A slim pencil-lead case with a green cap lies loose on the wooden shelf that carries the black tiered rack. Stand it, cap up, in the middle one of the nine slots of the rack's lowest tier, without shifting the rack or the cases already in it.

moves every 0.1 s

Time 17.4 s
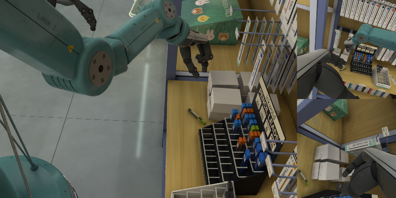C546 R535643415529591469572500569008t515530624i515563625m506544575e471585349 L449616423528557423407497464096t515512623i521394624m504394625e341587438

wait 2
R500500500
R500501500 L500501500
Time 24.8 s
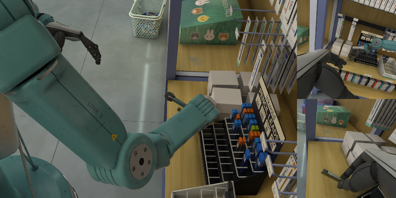C546 R533684408476593526570498571000t514535626i516552626m506544568e488616324 L449644423528557422407497464096t515512623i521394624m504394625e340612449

R496483496494497486500
R496485495493496485500
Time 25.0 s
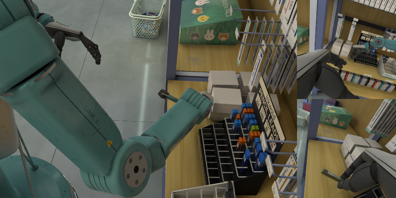C546 R533681407486597522568493573000t514535626i516552626m506544568e486617321 L449644423528557422407497464096t515512623i521394624m504394625e340612449

R496486494493496485500
R497488493493497486500
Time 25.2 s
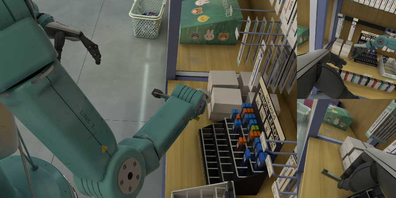C546 R532678405496599516565490575000t514535626i516552626m506544568e483618319 L449644423528557422407497464096t515512623i521394624m504394625e340612449

R497491493493497487500
R498493495495498490500
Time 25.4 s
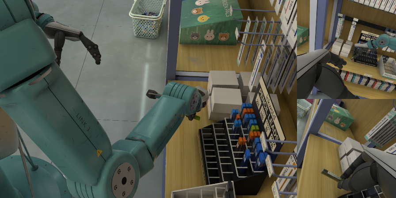C546 R532676404505599511563488577000t514535626i516552626m506544568e481619317 L449644423528557422407497464096t515512623i521394624m504394625e340612449

R499496498498499495500
hold
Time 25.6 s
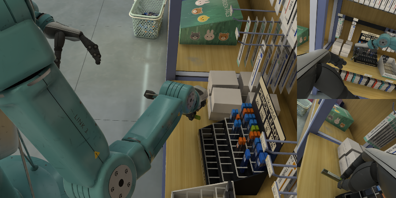C546 R532675403508599511562487577000t514535626i516552626m506544568e479619316 L449644423528557422407497464096t515512623i521394624m504394625e340612449

R500501500
hold
